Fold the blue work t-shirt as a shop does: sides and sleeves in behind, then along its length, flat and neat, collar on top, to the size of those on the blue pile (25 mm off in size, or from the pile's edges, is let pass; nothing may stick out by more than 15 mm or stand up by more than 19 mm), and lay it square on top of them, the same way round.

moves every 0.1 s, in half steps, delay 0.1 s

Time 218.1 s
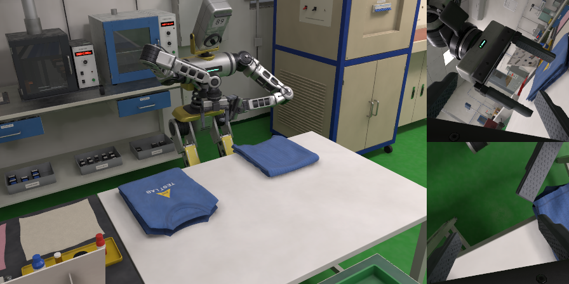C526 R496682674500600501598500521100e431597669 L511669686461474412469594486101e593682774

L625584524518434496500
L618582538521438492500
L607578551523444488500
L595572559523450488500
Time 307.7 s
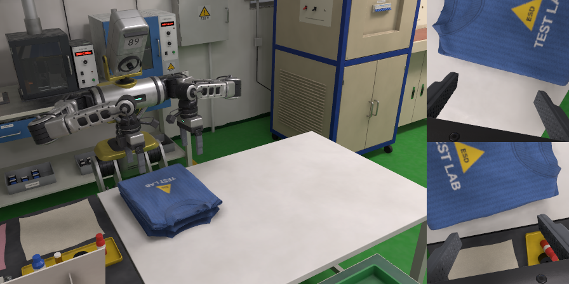C526 R428663548504600494554493416100e357627549 L474663578504600493446508584100e514625637

R483494525e483482503 L485492526e504496507
L495498510
R500500500
hold
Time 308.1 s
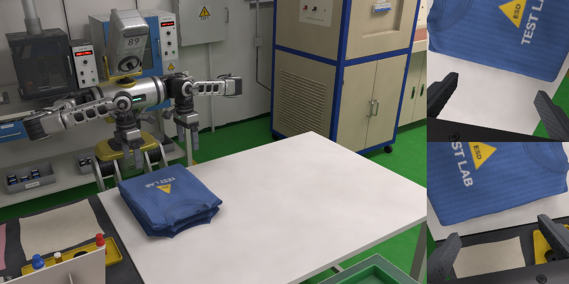C526 R425662552504600494554493416100e353624549 L471662582504600494446507584100e515624639

R498498504 L498498501
R490496518 L489498516
R480494536 L477496535
R474494545 L472494546e508484516
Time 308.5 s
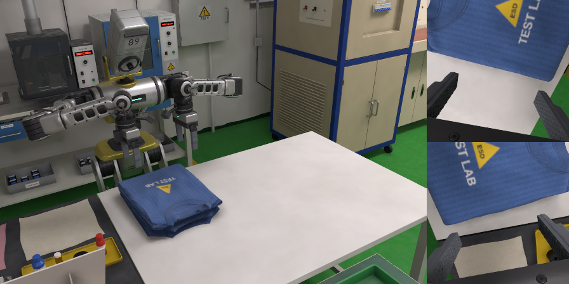C526 R423662555504600494554493416100e352624549 L470662584504600494446507584100e515624639

R472494546500498500500 L472492546e503468517
R472494546 L473494543e501472513
R474494545 L473494543
R474494545 L474494545
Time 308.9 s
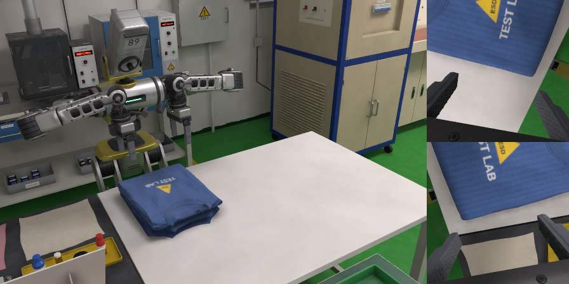C526 R417660566504600494554493416100e347623550 L463660595504600494446507584100e516619643

R476494541 L474494542
R484496527 L484496527
hold
hold
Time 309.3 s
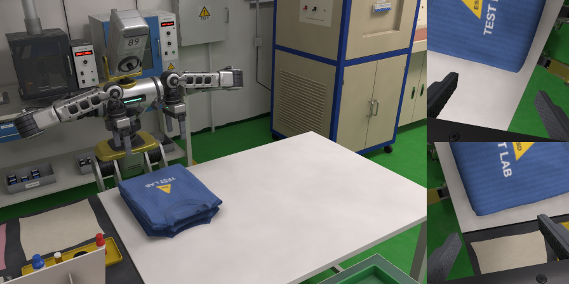C526 R413659572504600494554492416100e345622550 L459659601504600494446507584100e516618643

hold
R507506489500500500460 L509506488502500499460
R515510474500500500460 L516510476503500501460
R519512467503500501460 L520512468501500502460
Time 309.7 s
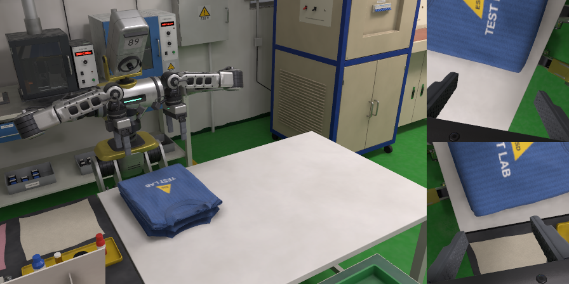C526 R414660570504600494554493416067e346623550 L460660599504600494446507584100e516619643

R519512467503500501476 L520514468
R518514465 L522516467500500500500
R521518461e511504498 L524516464
R524520459 L527518460500500500460
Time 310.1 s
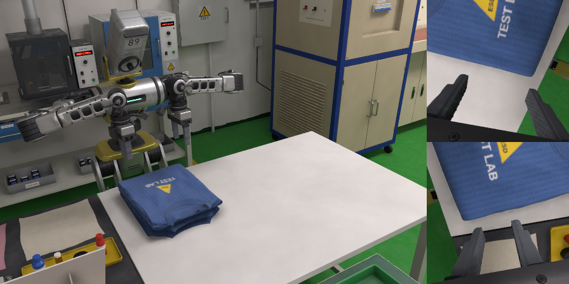C526 R418663562503600496554494416036e348625549 L465663592503600495446505584062e517621642

R526520455500500500500 L529520459
R527524453 L531524455501500502500
R528526450501502502500 L533526454
R529528449 L533528451502500499500
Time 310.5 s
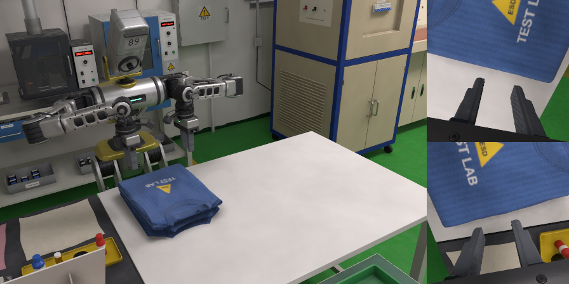C526 R424668553503600496554495416036e351627549 L472668583502600496446504584036e516625641

R529530449 L535530450502498499500
R530532446500500500500 L534532448e489510483
R532532445 L535534450501500502500e487512480
R530534446503500501500 L535534450e486512481
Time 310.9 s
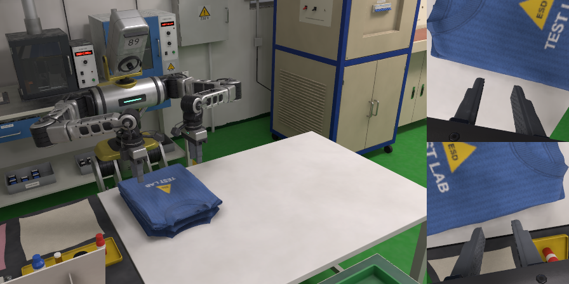C526 R431674542502600497554497416036e358630548 L479675573502600498445503584036e514628637

R530534446e539508502 L535534450
R529534449 L533532451500500500500
R529530452500500500500 L533532454501500502500
R525536456 L530536458
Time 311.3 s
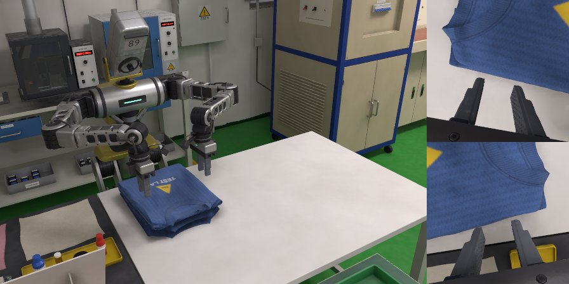C526 R437682530501600499554498416036e366632549 L487682562501600499446501584036e511630632

R524536459501500502500 L527534460
R520532464 L521532466502500499500
R518530468500500500500 L518530472
R515530474 L516530476500500500500
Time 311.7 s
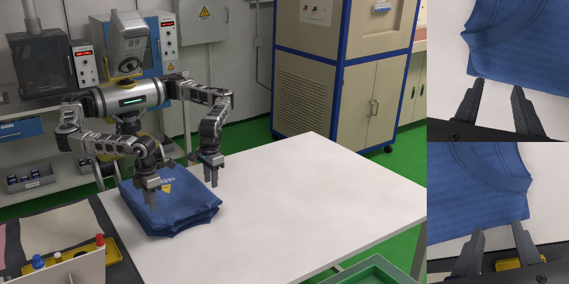C526 R442689522500600500554500416036e375636551 L492689554500600501446500584036e505634626

R512528478500500500500 L513530480
R512530481 L511530484
R509528485 L509528485500500500500
R505518492 L506518491
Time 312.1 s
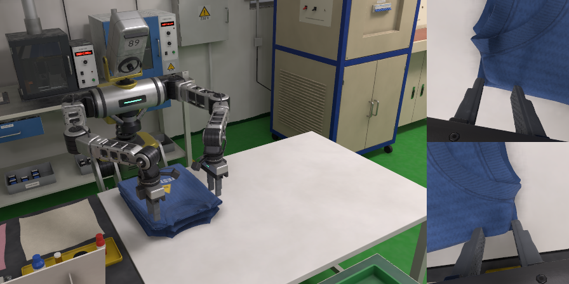C526 R445695518500600500554500416036e382639553 L495695550500600501446500584036e502638622

L501506497
R500500500
hold
hold
R500502500 L500502500
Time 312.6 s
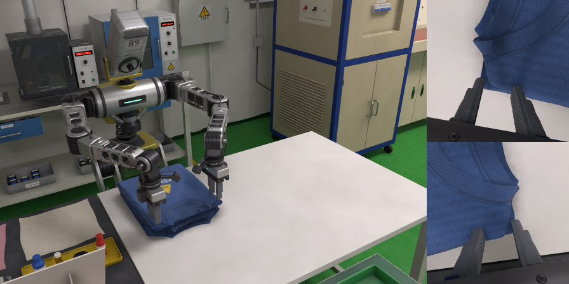C526 R445697517500600500554500416036e383640553 L495697550500600501446499584036e500639621

R502506499 L500506500
R502510499 L500510500
R501512502 L500510500
R500512500 L500510500
